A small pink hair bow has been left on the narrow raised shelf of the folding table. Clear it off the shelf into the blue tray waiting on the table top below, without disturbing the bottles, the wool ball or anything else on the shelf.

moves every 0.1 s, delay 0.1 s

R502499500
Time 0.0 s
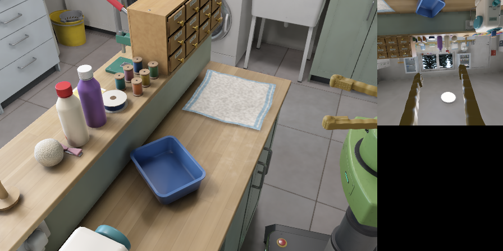C541 R567592377408509537464514408096e673524466

R497500499
R490501500
R479503503496501501500
R469505506491501501500
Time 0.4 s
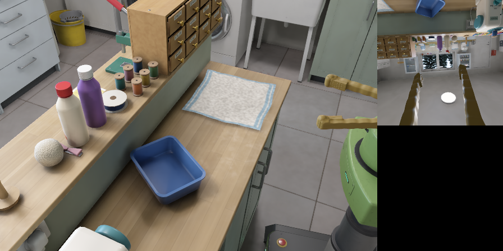C541 R562593378408510538463512408096e675523464

R461507511483502501500
R456508518474504502500
R455508521468506503500
R456508522467508504500
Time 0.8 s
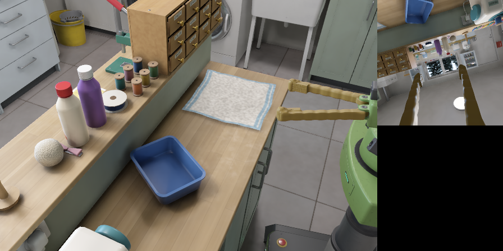C541 R546596383409518538459487410096e680523459

R458508523467509504500
R458508524467510503500
R458508526467512503500
R458508525468513503500
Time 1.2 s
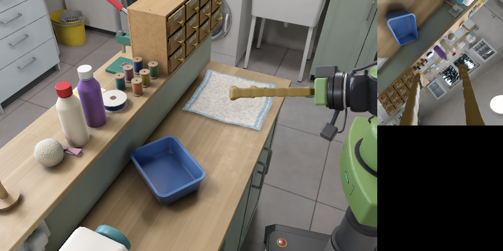C541 R527599393414533539449446433096e685522451

R458508523469514504500
R459507523469516504500
R459508520469517504500
R460508517470518503500
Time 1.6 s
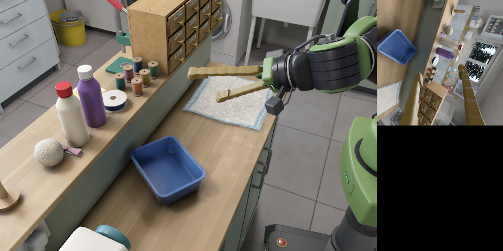C541 R509603403420546539442422475096e681519440

R462507513471519503500
R463506510472520504500
R464507506473521504500
R465507502474522503500
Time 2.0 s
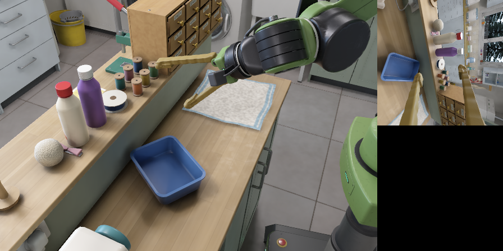C541 R493606409429559538446419524096e668517431

R467506498475523503500
R468506497476524503500
R470506494477524503500
R470505492478525503500
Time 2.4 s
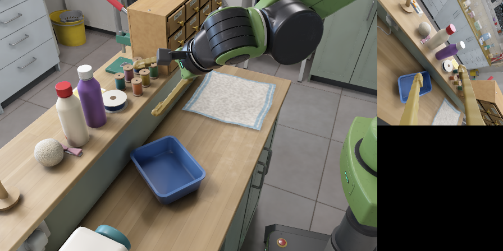C541 R478610408439570537465434567096e651517425

R471505490479526503500
R472506489479527503500
R473506488480528502500
R474505488482529502500
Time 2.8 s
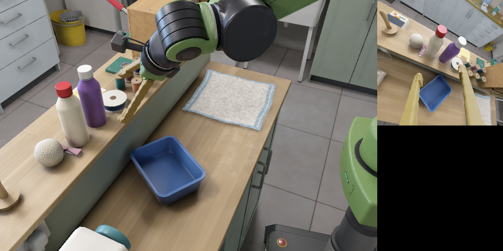C541 R464613404452581535503462592096e630521418

R474505488483529502500
R475505487484530502500
R477506488485530502500
R477506488486531502500
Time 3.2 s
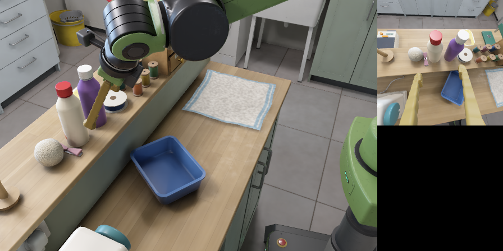C541 R453616399466588533544484588096e613527414

R478505490487532502500
R478506491488532502500
R479506492490532501500
R480506494491533501500
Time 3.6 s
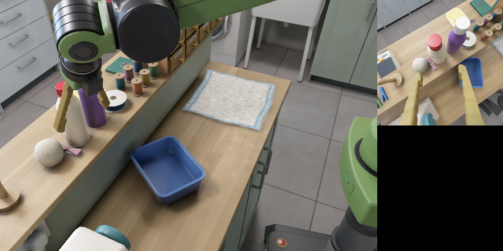C541 R444618395478593531576497565096e601533411

R481507495492533501500
R482507497494533500500
R484506498495533500500
R485507498496533500500
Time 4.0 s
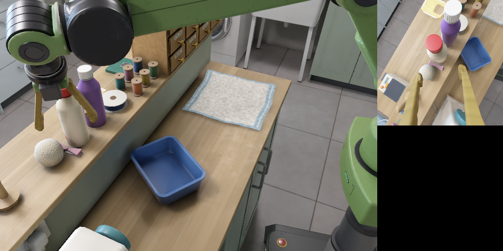C541 R436622394492596528598501521096e584545408

R488507500497531500500
R489507501498527499500
R490508504499522499500
R490510505500518500500
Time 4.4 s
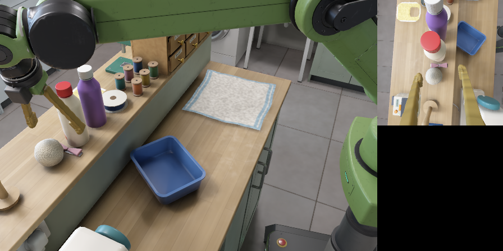C541 R430625394505597525598500479096e571557407

R492510506501511500500
R494509506
R497505504500501500500
R500501502
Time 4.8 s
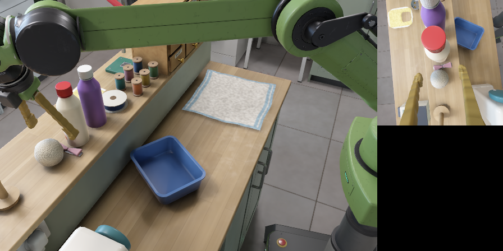C541 R427630397509597524594500466096e563566408

hold
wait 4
R501497499
hold
R502497499
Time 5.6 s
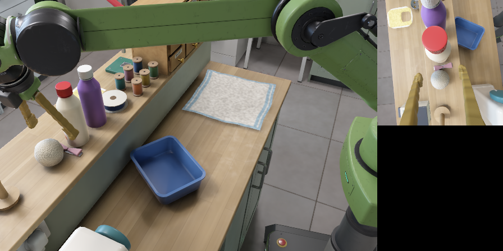C541 R427630397509597524594500466096e564565408

hold
hold
R502503501
R503508502
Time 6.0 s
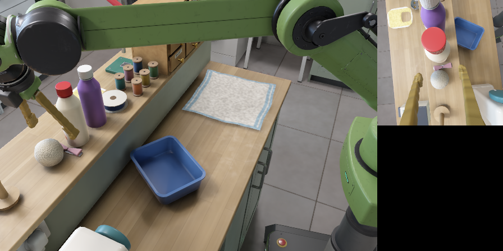C541 R427630397509597524594500466096e564565408

R505516504
R506522504
R505525504
R503523504
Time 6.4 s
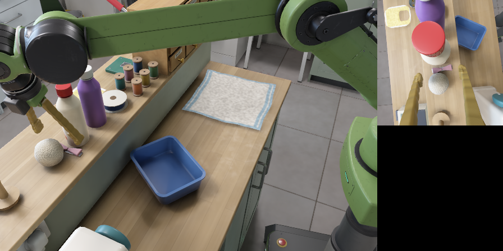C541 R429638398509597524594500466096e566562409

R502520503
R502515502
R502510500
R501506500
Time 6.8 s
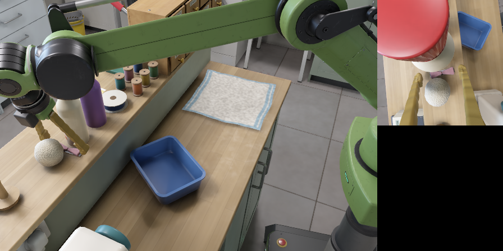C541 R429646400509597524594500466096e565563409

R501502500
hold
hold
hold
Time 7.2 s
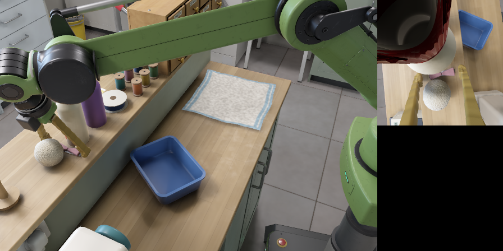C541 R430647400509597524594500466096e565563409

R496498501500500501486
R492498503500500501465
R493499503500500500500
hold
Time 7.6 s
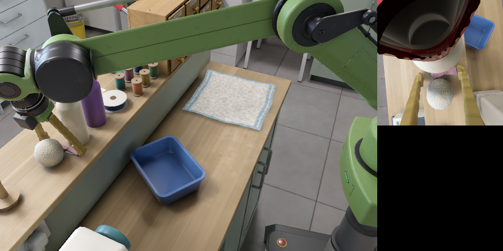C541 R427647401509597524594500466083e563565409

hold
hold
hold
hold
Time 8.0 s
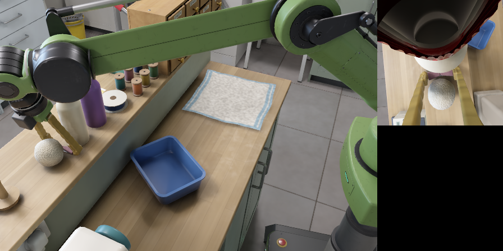C541 R427647401509597524594500466067e563565409

hold
R501498500
R501496501
R502492502
R502487502
